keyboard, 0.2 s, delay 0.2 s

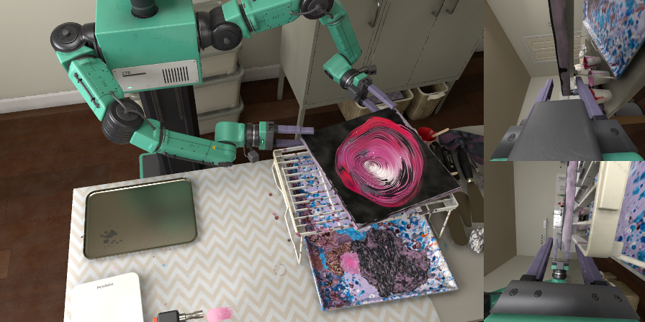R 179 893 721, 100 0 -4, 0 100 0, 46. L 423 892 815, 56 0 -83, 0 100 0, 46. Camera 1038, -1 81 58, 100 1 0

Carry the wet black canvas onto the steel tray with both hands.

R> r1 x46 L> x46
